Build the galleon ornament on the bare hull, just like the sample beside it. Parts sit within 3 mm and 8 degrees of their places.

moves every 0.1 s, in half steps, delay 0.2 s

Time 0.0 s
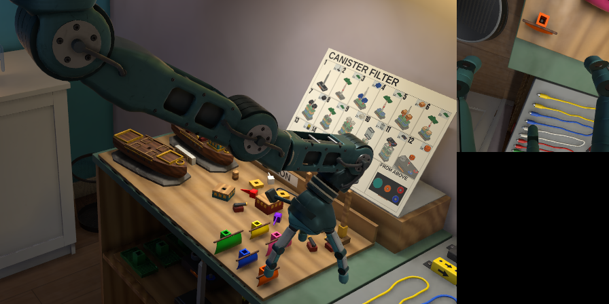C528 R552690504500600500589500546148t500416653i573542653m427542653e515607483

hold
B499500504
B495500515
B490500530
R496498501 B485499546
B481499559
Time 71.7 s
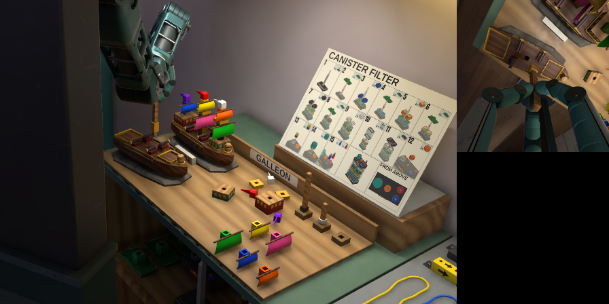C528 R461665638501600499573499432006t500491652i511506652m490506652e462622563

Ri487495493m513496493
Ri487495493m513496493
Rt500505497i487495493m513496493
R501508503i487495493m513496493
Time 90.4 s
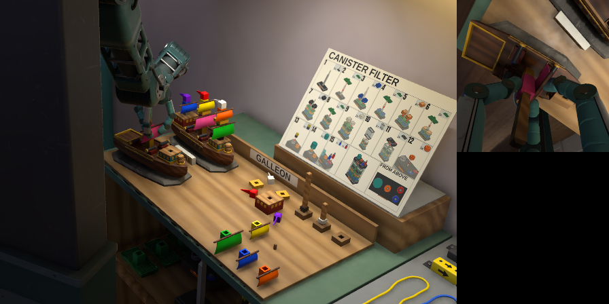C528 R461689637498600500576502435030t500474653i520511652m481511651e462623561

Ri497492498m502493498
Rt500509497i497495499m502495499
Rt500503499i499498500m501498500
Rt500499500i501500500m499500500
Rt500499500i501501500m499501500
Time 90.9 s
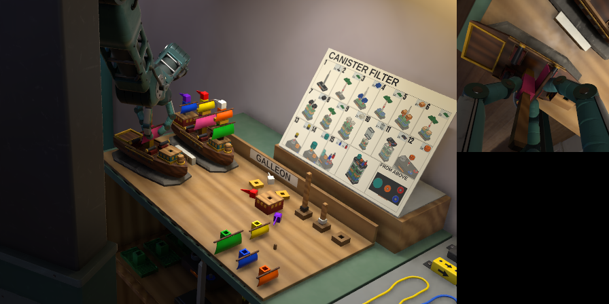C528 R461689637498600501576502435030t500474653i519511651m481511651e462623561

Rt500499500i502501500m498501500
Rt500498500i503501500m497502500
Rt500495499i506503500m493504500
Rt500492499i508505500m491505500
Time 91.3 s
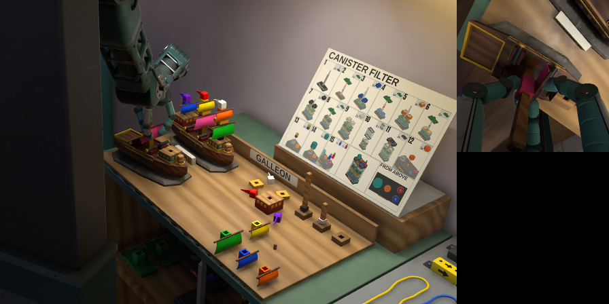C528 R461689637498600501576502435034t500472653i521512652m480512651e462623561

Rt500495500i507504501m493504501
Rt500498500
R500496500m498501501
R500474500
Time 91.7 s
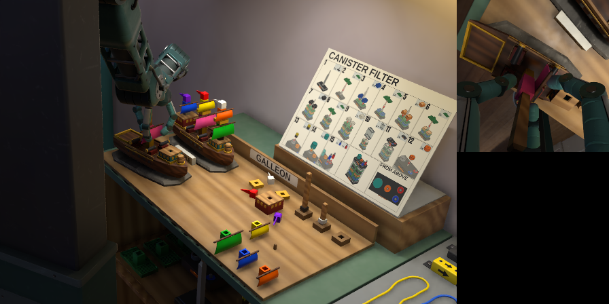C528 R461690637498600501576502435051t500465652i528516652m472516652e462623561

R500448500
R501412503
R504390499500502500500
R520390490500508500500
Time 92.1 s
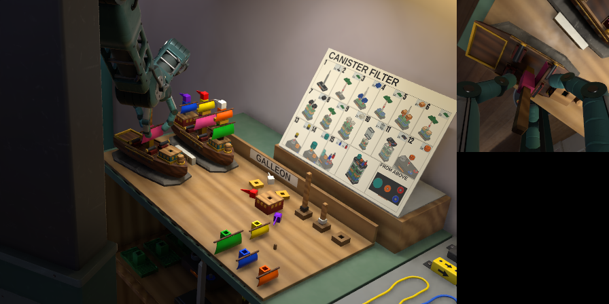C528 R461684637498600501576502435052t500465652i529517652m471517653e462624560

R541412478497514501500
R574454462497524501500
R602492451498534499500
R616516441498540499500
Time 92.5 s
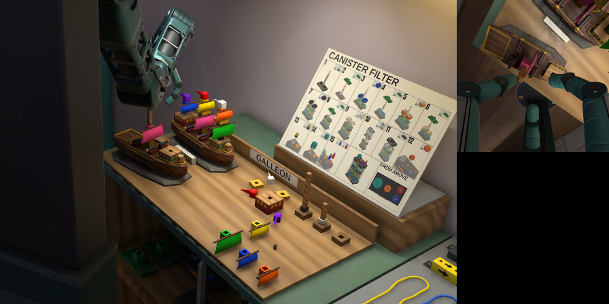C528 R467662634498600501571502430052t500465652i529517652m471517653e465624559

R618518440498542499500
R618518440498542499500
R618518441499540497500
R617516443499540497500
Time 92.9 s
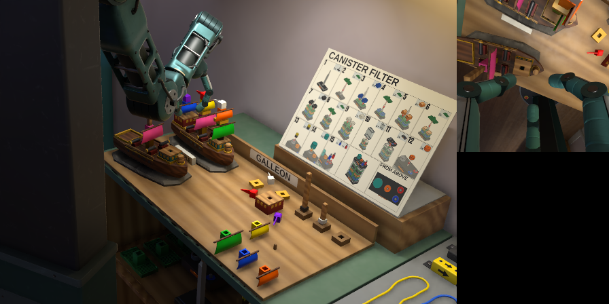C528 R487664624498600501552502415052t500465652i529517652m471517653e471627552

R615516443499540497500
R616516441501540498500
R616518441501540498500
R618516441498542499500
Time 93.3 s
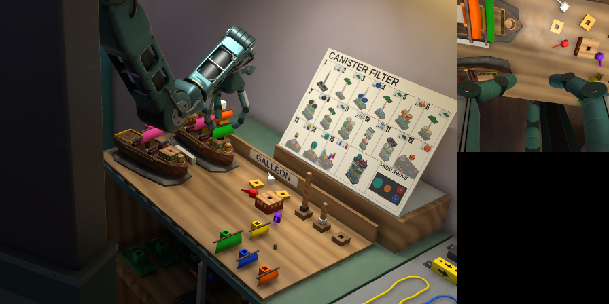C528 R511667612499600501525501403052t500465652i529517652m471517653e477629545

R617516443498542499500
R615516443499540497500
R616516441499540497500
R613514442501540498500
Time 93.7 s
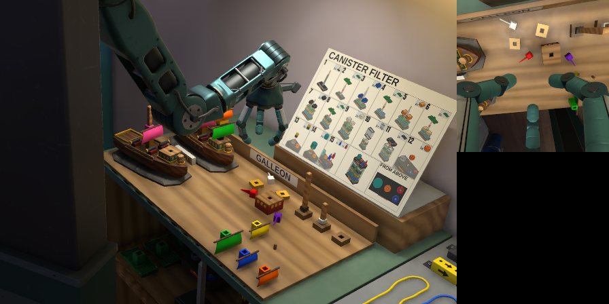C528 R535671600499600501496501400052t500465652i529517652m471517653e486627540

R607518448501536498500
R574530462499526497500
R538538482499514497500
R510528495
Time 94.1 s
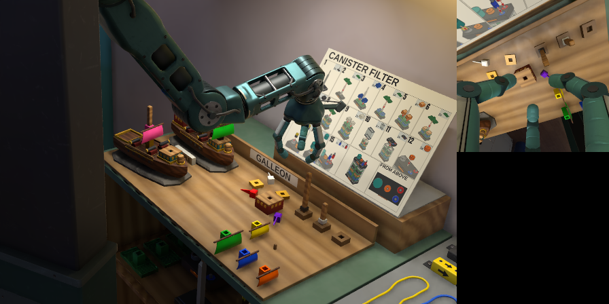C528 R560675587499600501467501406052t500465652i529517652m471517653e498621538

R500512500
hold
R498500499
R500502500t500502500i498499500m503498500
